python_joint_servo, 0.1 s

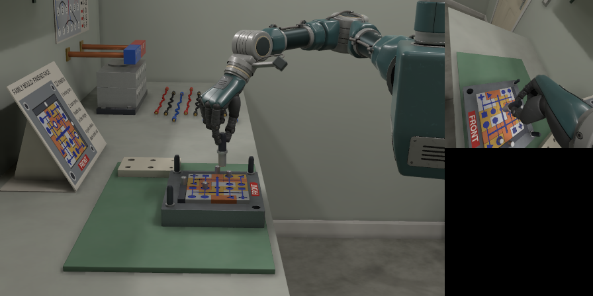R joints 108 64 -105 120 100 -50 -6, 464 -120 1031, 1 0 -100, 51 86 0, 5, tips 15 31 124, 16 59 126, 7 45 63, -10 42 56, -22 42 51. Torso joints 697. Base. Camera 162 1100 1382, 23 -93 -29, -97 -25 2
arm.servo_j([1.880, 1.120, -1.839, 2.099, 1.740, -0.870, -0.097])
arm.gripper.move(0.005)
arm.move_thumb(0.015, 0.031, 0.124)
arm.move_index(0.016, 0.059, 0.126)
arm.move_middle(0.007, 0.045, 0.063)
arm.move_ring(-0.010, 0.042, 0.056)
arm.move_little(-0.022, 0.042, 0.051)
torso.move(0.697)
base.move(0.000, 0.000, 0.000)

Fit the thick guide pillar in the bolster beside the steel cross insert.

arm.servo_j([1.887, 1.097, -1.841, 2.165, 1.840, -0.873, -0.235])
arm.gripper.move(0.000)
arm.move_thumb(0.016, 0.044, 0.121)
arm.move_index(0.018, 0.046, 0.122)
arm.move_ring(-0.011, 0.042, 0.056)
arm.move_little(-0.021, 0.041, 0.051)
